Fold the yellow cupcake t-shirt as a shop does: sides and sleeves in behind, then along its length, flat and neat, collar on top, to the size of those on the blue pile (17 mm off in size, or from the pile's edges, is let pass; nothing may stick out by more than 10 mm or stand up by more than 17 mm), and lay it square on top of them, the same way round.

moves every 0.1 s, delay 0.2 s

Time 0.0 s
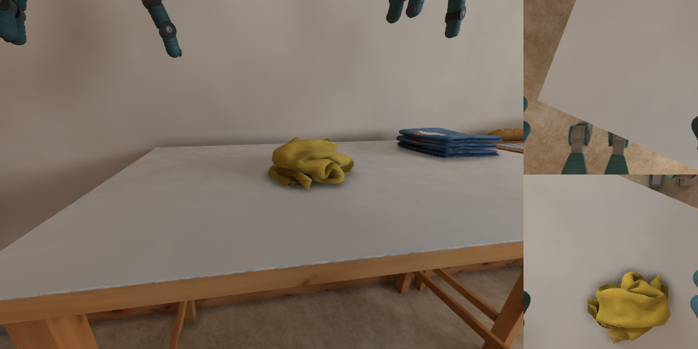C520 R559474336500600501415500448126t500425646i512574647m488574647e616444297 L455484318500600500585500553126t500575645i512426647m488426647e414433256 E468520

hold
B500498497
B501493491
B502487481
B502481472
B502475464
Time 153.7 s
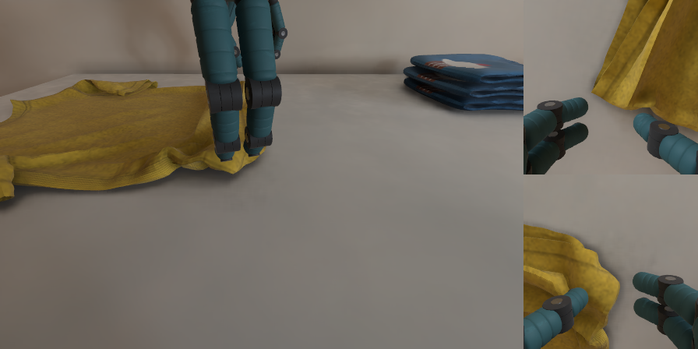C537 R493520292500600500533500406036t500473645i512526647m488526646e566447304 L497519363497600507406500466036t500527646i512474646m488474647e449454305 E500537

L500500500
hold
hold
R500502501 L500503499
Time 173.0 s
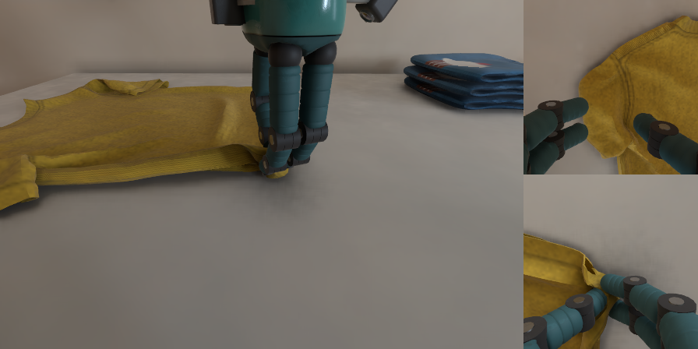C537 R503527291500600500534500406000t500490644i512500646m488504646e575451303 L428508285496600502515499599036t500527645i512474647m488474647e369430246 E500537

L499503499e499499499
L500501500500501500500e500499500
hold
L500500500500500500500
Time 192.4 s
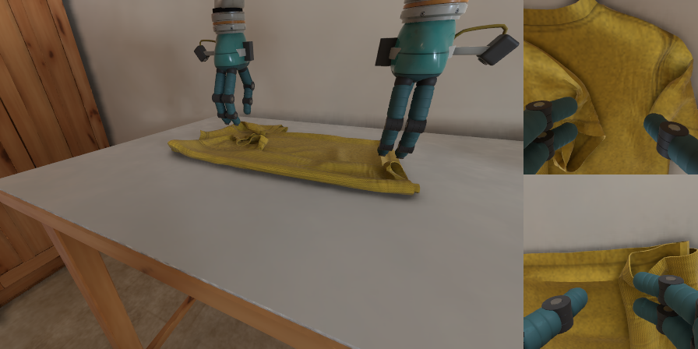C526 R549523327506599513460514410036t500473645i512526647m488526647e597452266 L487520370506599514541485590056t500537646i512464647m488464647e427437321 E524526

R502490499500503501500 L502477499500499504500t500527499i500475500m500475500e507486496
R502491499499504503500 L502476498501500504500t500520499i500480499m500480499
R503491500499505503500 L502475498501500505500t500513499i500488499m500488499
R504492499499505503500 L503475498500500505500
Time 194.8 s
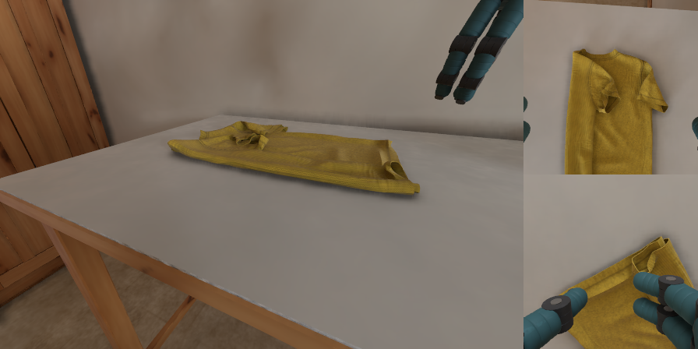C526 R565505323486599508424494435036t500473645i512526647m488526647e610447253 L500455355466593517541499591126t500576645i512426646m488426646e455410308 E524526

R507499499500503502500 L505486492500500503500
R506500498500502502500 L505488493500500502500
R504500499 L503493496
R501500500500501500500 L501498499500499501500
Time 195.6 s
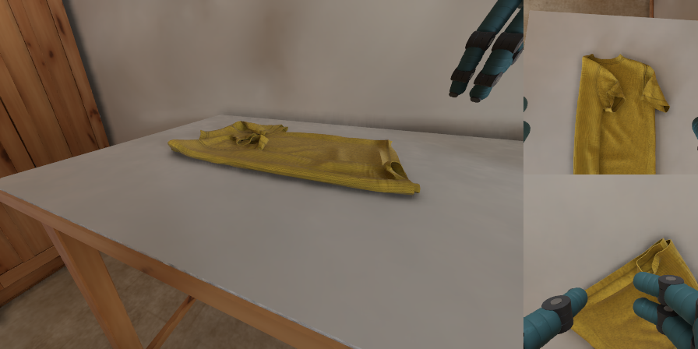C526 R569505323483598508420491440036t500473645i512526647m488526647e613448250 L503447350461591517540500592126t500576645i512426646m488426646e462407304 E524526

B524507501
B536511501
B539512501
R501502502 B532510501
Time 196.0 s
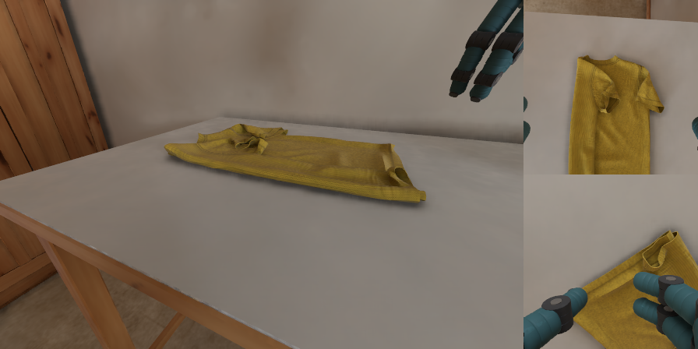C526 R569504323483598509420492440036t500473645i512526647m488526647e613448249 L503447350462591518541499591126t500576645i512426646m488426646e462408303 E524526

B517505501
hold
hold
R500499498500500500500
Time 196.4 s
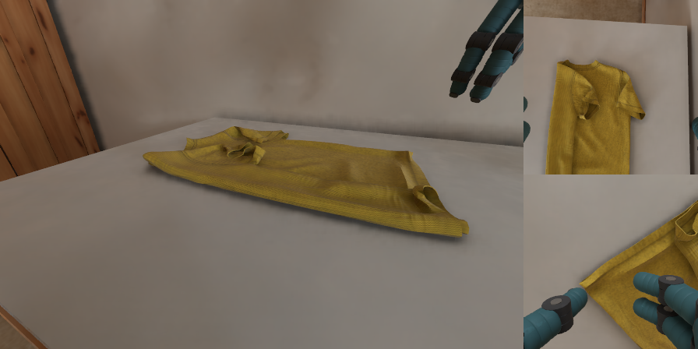C526 R569505323483598508420491440036t500473645i512526647m488526647e613448249 L503448351461591517540500591126t500576645i512426646m488426646e462407303 E524526

hold
hold
hold
hold
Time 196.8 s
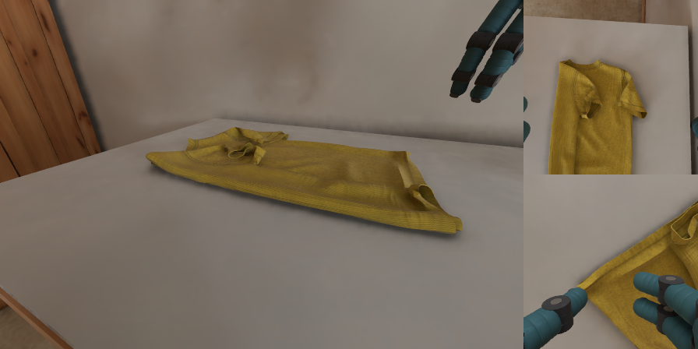C526 R569505323483598508420491440036t500473645i512526647m488526647e613448250 L503447350462591517540500591126t500576645i512426646m488426646e462407304 E524526

R498500498500502500500t500504500i500495500m500495500 L498505498500500499500t500494500i500506500m500506500
R497501496499504499500 L496510498499500498500t500488500i500512500m500513500
R497500495499505499500t500504500m500496500 L495512497499499498500t500488500i500512500m500512500
R496500494499506499500 L495513496499499498500t500490500i500511500m500511500
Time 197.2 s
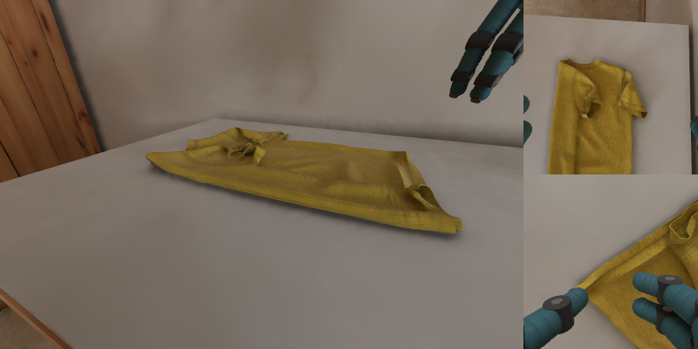C526 R569505322483598508419491442033t500474645i512524647m488524647e613448250 L503449350462591517540500591126t500572646i512430647m488430647e461407305 E524526

R496501494499506499500t500508498i500494498m500494498 L495515496499499497500t500493500i500511500m500511500
R495501494498506499500t500502500i500498500m500498500 L494516496499499497500t500494500i500511500m500512500
R495501494498507498500t500500501i500501500m500501500 L493517496499499497500t500495500i500511500m500511500
R494501494499507498500m500503501 L493517496499499497500t500494500i500511500m500512500
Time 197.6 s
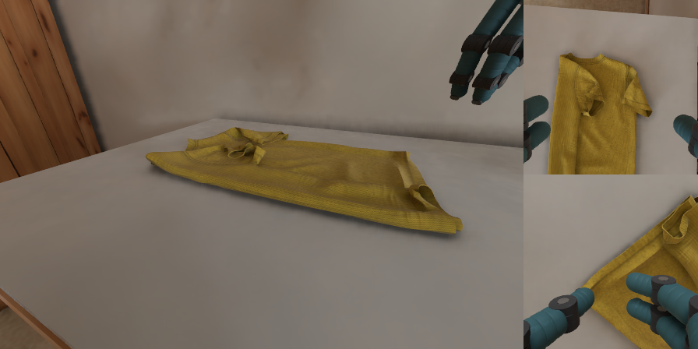C526 R567505319485599508414491449022t500480644i512519646m488519646e613447250 L501455348466593515539499592098t500559646i512444647m488445647e455408306 E524526

R494501494499507499500 L493518495498499497500t500493500i500512500m500512500
R494501493498508499500t500499500 L494519495498499496500t500492500i500512500m500512500
R493502493498508498500 L494520496499499496500t500491500i500512500m500512500
R493503493498508498500 L493521496499499496500t500491500i500512500m500512500
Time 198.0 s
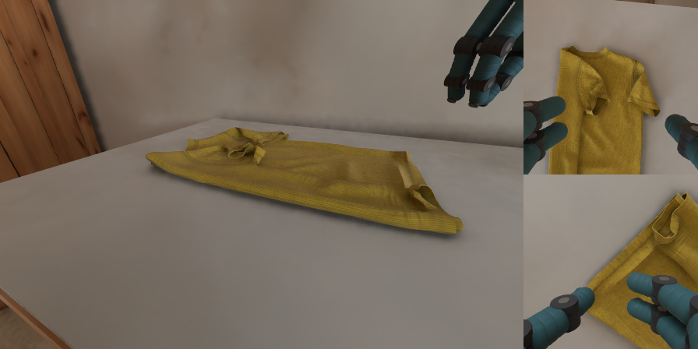C526 R565506317488599507409492459026t500478646i512521646m488521646e613446250 L498463346470594513538500593077t500552646i512458647m488459647e448410308 E524526

R493504493498509498500 L493522496499499496500t500491500i500511500m500510500
R493503494498509498500 L493522496498499496500t500491500i500505500m500505500e486505503
R492503494498509498500 L493522496498499496500t500489500i500504500m500504500
R492504494498509498500 L494523496499499496500t500488500m500502500
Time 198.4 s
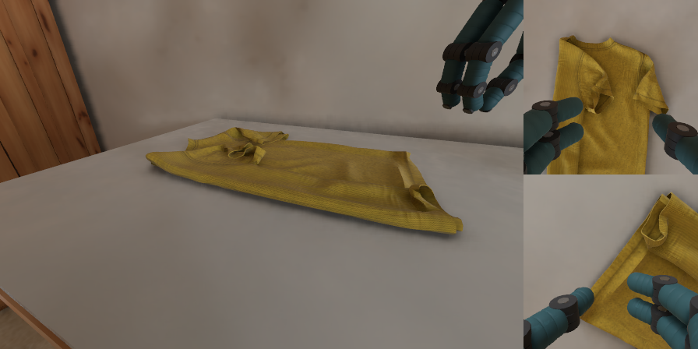C526 R562507314492600506404494472026t500478646i512521646m488521646e612445250 L495472344475596511536499593053t500541646i512471647m488472647e441412310 E524526

R492505494498509498500e495496504 L494524496499499496500t500497499i500504499m500504499
R492505494498510498500e496496503 L494524497498499496500t500488496i500511497m500510497
R492504494498510499500e495498505 L494524497498499496500t500496499i500502499m500502499
R492505494498509499500e495499505 L494525497498499496500t500489498i500506499m500505499
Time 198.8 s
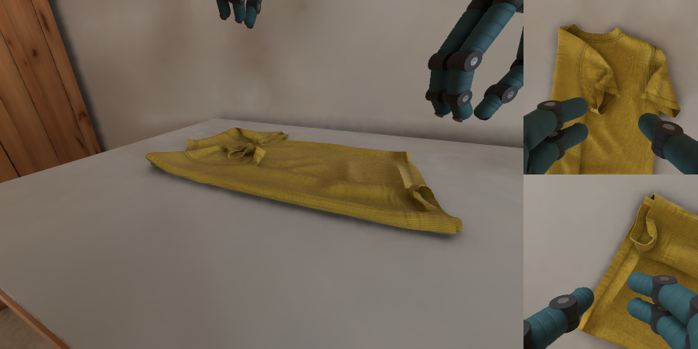C526 R558509311496600504401496486026t500478646i512521646m488521646e610444252 L492483342481598509535498594040t500531646i512475646m488475646e435415312 E524526

R492504495498509498500e495498505 L495523498499499496500t500501502i500495502m500495502
R492505495498509498500e494499506 L496524498499499496500
R493505496498509498500e495499505 L496524498499499496500i500495501m500495501
R493506496499509499500e495500505 L496524498498499497500
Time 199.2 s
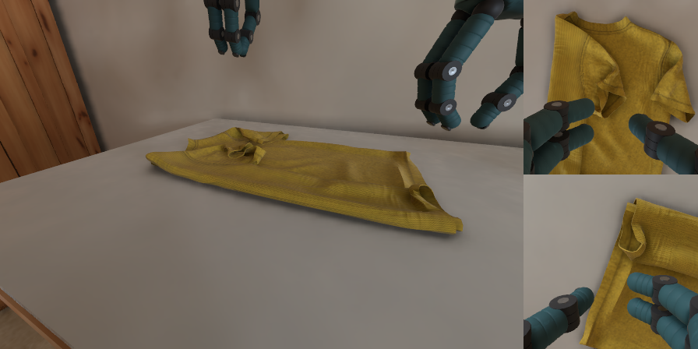C526 R555511308499600502400499500026t500478646i512521646m488521646e608443254 L490493341487599506533499594029t500524645i512478646m488478646e430419314 E524526

R493506496499509500500 L496522499498498497500t500501500
R493507497500509500500 L496522499499499497500
R493508497500509500500 L496522499499499497500
R493509497500508500500 L497521498499499497500
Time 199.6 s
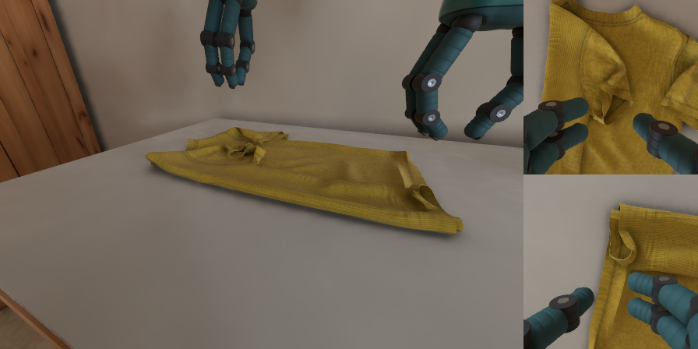C526 R552513307500600500401500514026t500478646i512521646m488521646e606443256 L488503340491600503531499595036t500527646i512474647m488474647e426423315 E524526

R493509498500508500500 L497520499499499497500
R493509498500508500500 L497519499499499498500
R494509498500507500500 L498518499499499498500e499505502
R494509499500507500500 L498517500499499498500e499505502
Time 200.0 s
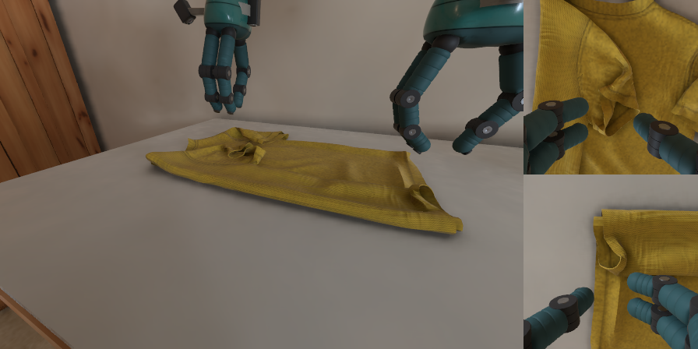C526 R549517306500600500404500527026t500478646i512521646m488521646e605444257 L487513340495600502530500595036t500527646i512474647m488474647e424428317 E524526

R495508499500506500500 L499516500500499498500e498505502
R495507499500506500500 L498515500500499498500
R495507499500505500500 L498514499499500498500
R495507499500504500500 L499512500499500498500
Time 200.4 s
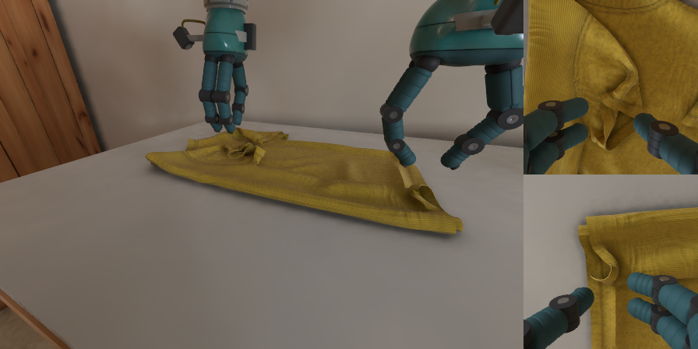C526 R546521305500600500407500537026t500478646i512521646m488521646e603446259 L486521339498600501528500596036t500527646i512474647m488474647e423431318 E524526

R497504500500503500500 L500507500
R500501500
hold
hold
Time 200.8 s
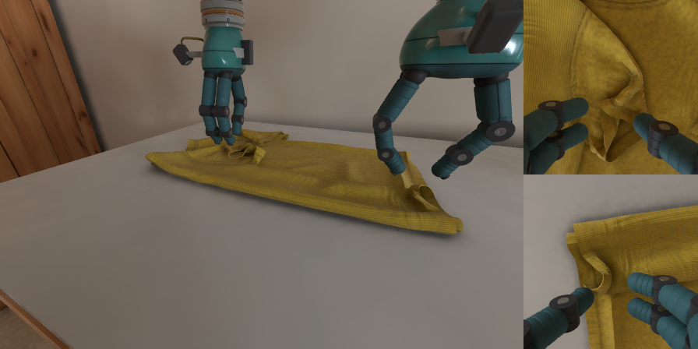C526 R544523305500600500409500541026t500478646i512521646m488521646e602447260 L486524339500600500528500596036t500527646i512474647m488474647e423433318 E524526

R500501500 L499500501500504500500t500497500i500503500m500503500
R500503500 L498500502500508500500t500495498i500504499m500504499
R500504500 L498500503500510500500t500497500i500502500m500503500
R500505500 L498501503500511500500t500494499i500504499m500504499
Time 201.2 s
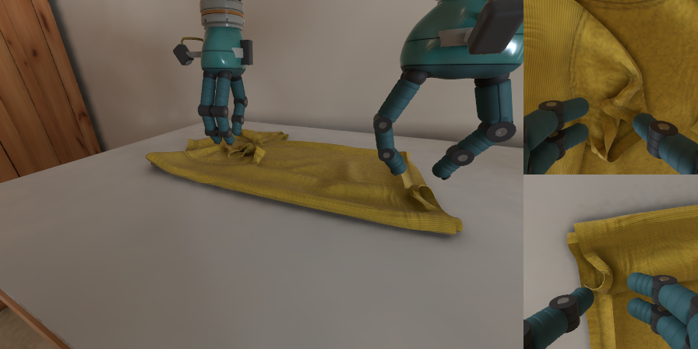C526 R545523305500600500409500541026t500478646i512521646m488521646e602447260 L486524340500600500532500595034t500526646i512475647m488475646e422433318 E524526

R500505501 L498501503500513500500t500501501i500499501m500499501
R500505501 L498501503500514500500i500500501m500499500
R500505500 L499501503500515500500
R500506500 L499502502500515501500t500501500
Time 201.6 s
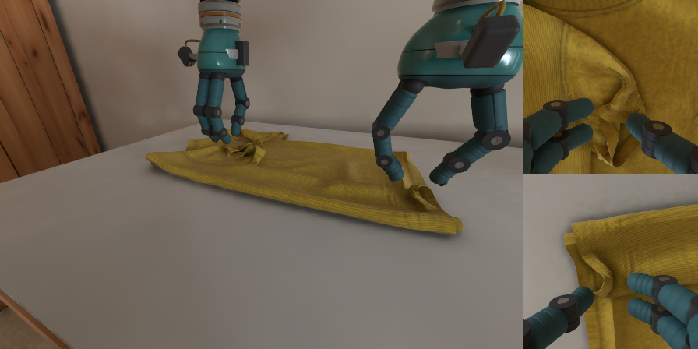C526 R545526305500600500409500541026t500478646i512521646m488521646e602448261 L485524341500600500549500587028t500522645i512478646m488478646e421434319 E524526

R500506500 L499502502500515501500
R500506500 L499503501500515500500e500500500
R500505500 L499504501500514500500
R500505500 L500505500500513500500
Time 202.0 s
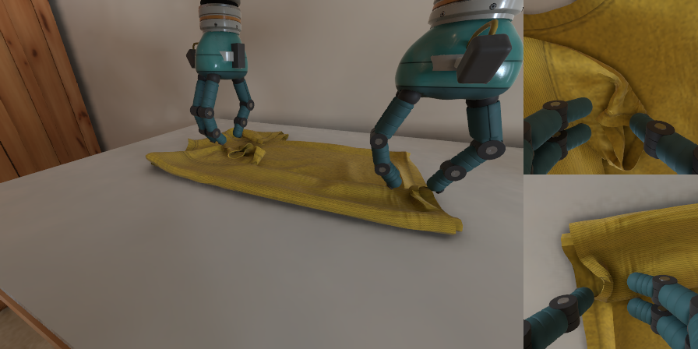C526 R545528305500600500409500541026t500478646i512521646m488521646e602450261 L484525342500600500569500572030t500524645i512477647m488477646e421435319 E524526

R500504500 L500512500500511500500
R500503500e498498501 L500518500500508500500
L500513500500505500500
hold
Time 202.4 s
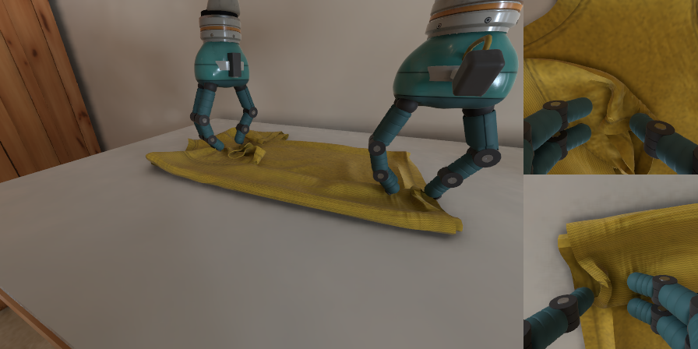C526 R545530305500600500409500541026t500478646i512521646m488521646e602451261 L484529342500600500580500561030t500524645i512477647m488477646e422436320 E524526

L500501500
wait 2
Rt500503500i500498500m500498500 Lt500498500i500503499m500502500
Rt500506498i500496499m500496499 Lt500495498i500506498m500503499
R499500500t500514495i500490497m500489497 Lt500487496i500511497m500509498
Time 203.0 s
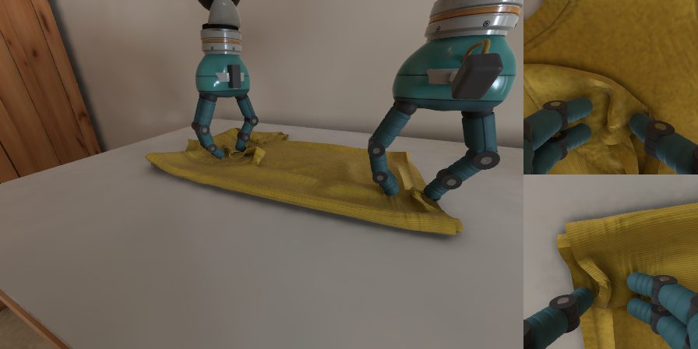C526 R545530305500600500409500541026t500478646i512521646m488521646e602450261 L484532342500600500581500558030t500524645i512477647m488477646e422438320 E524526

Rt500519492i500485495m500485495 Lt500482493i500515495m500514496
Rt500513495i500489497m500489497 Lt500486495i500511496m500511497
Rt500493505i500504503m500503503 L501500501t500506503i500496502m500497502
Rt500491505i500506503m500505503 Lt500508505i500495503m500495503
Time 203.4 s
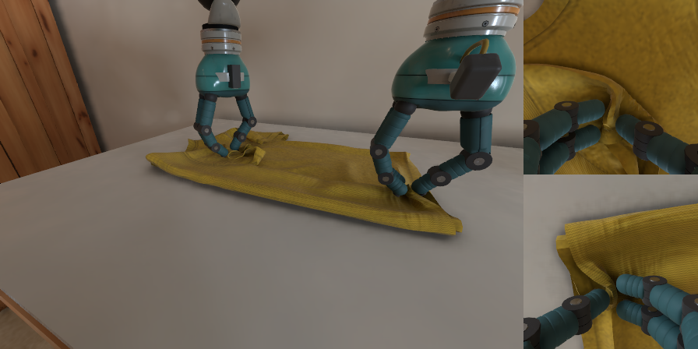C526 R544530305500600500409500541000t500494640i512510643m488509643e602450262 L484532342500600500581500558004t500510641i512490643m488487644e422438320 E524526

Rt500497502i500502501m500501501 Lt500502503i500499502m500499502
Rt500499501i500500501m500500501 Lt500494498i500505499m500505499
Rm500499500 Lt500486494i500511496m500511496
Rt500498502i500501501m500501501 L501500501t500488495i500510497m500510496
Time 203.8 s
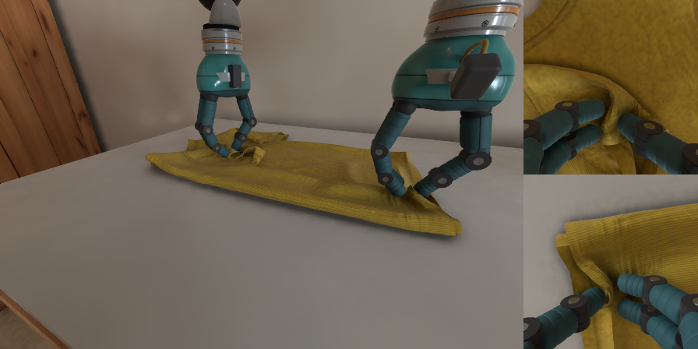C526 R544530305500600500409500541007t500488644i512513645m488512646e602450262 L485532342500600500581500558009t500513644i512488645m488485646e423438321 E524526

Rt500502500i500499500m500498500 Lt500494498i500505498m500506498
Rt500508497i500494498m500493498 Lt500499501i500502500m500501501
Rt500501500i500499500m500499500
R499500501t500508497i500493498m500494498 Lt500494498i500506498m500505498
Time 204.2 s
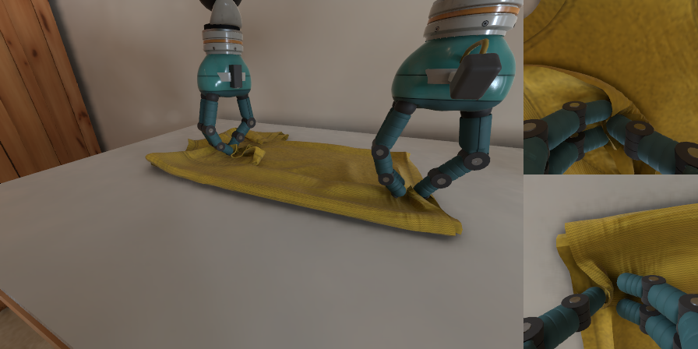C526 R544530305500600500409500541007t500488645i512513646m488511646e602450262 L485532342500600500581500558000t500506641i512493644m488492644e423438321 E524526

Rt500501502i500498501m500498501 Lm500505498
L501500500t500496499i500506499m500504499
Rt500501502i500498501m500498501 Lt500497499i500504499m500503499
Rt500504500i500496500m500496500 Lt500498500i500504499m500502500
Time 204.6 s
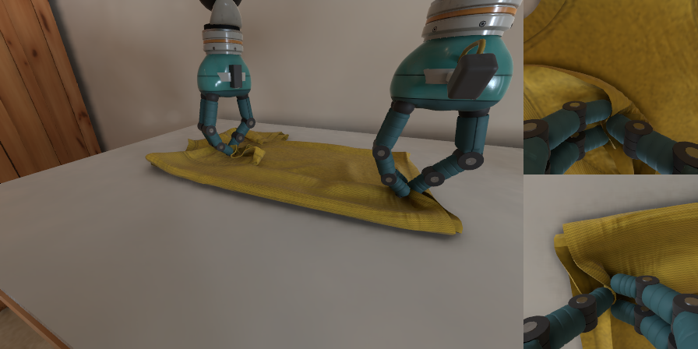C526 R544530305500600500409500541000t500493644i512508646m488507646e602450262 L485532342500600500581500558000t500505642i512493645m488492644e423438321 E524526

Rt500505500i500496500m500495500 Lt500499500i500503499m500501500
Rt500506500i500495500m500494500 Lt500501501i500501500m500500501
Rt500501499i500495500m500493499 Lt500502501
Ri500494499 Lm500499500
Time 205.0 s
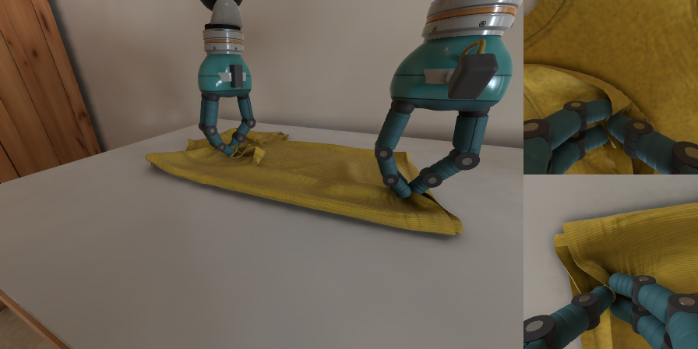C526 R544530305500600500409500541000t500494647i512507647m488507648e602450262 L485532342500600500581500558000t500506643i512493645m488492645e423438321 E524526

Rt500514493i500491495m500488494 Lt500502501i500500501m500499500
Rt500526486i500484491m500481490 Lt500502501
Rt500535478i500477486m500474484 Lt500500501
Lt500491497i500507497m500507498
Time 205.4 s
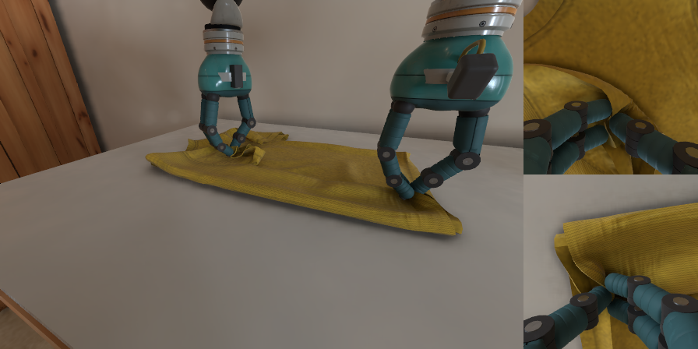C526 R544530305500600500409500541000t500494646i512503647m488504648e602450262 L485532342500600500581500558000t500508644i512493646m488491646e423438321 E524526

Rt500525482m500483489 L500500501t500481489i500516492m500515493
Rm500486491 Lt500474483i500522488m500522489
Lt500475483i500522488
hold
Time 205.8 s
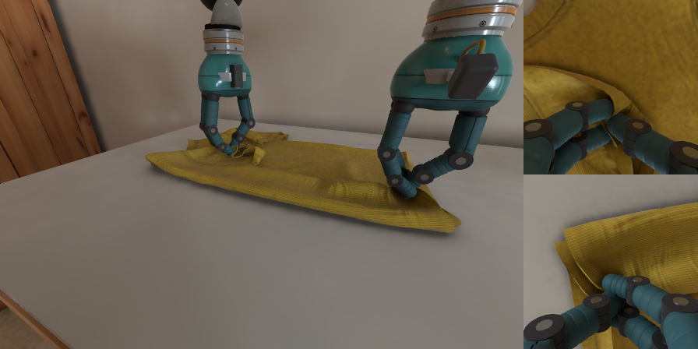C526 R544530305500600500409500541000t500504642i512502645m488494643e602450262 L485532343500600500581500558000t500505643i512494646m488494645e423438321 E524526

Lt500476484
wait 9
R500498498 L500496500500497500500
R501496496 L500492500500495500500
R501494495 L499490500500494500500
R501494495 L498490500500493500500
R501494495 L498489499500493500500
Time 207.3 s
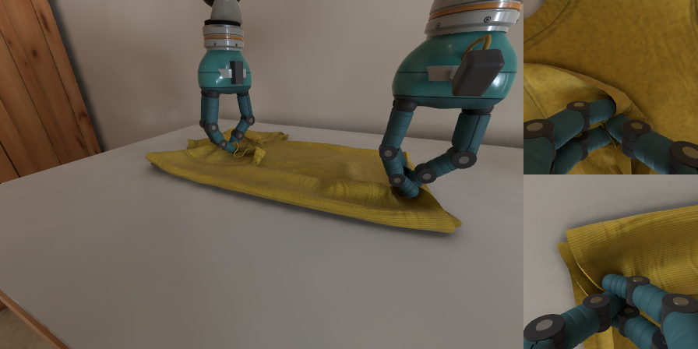C526 R544529304500600500409500541000t500504642i512502645m488494643e602449261 L485530343500600500578500562000t500505643i512495645m488494645e422437320 E524526

R501495494 L498488499499492500500
R500496494501500502500 L498488499499491500500
R499497493501500503500 L498488499500491500500
R500498493501500504500 L497488497500490500500
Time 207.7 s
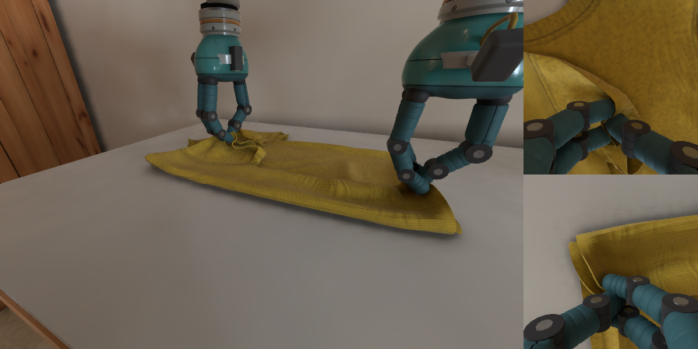C526 R545527302500600500409500541000t500504642i512502645m488494643e604448259 L484525342500600500571500571000t500505643i512495645m488494645e421435319 E524526

R500498493502500504500 L496488496500490500500
R499498493502500504500 L495489494500490500500
R499498493501500504500 L494489492500490500500e492492493
R499499493501500504500 L492490490500490500500
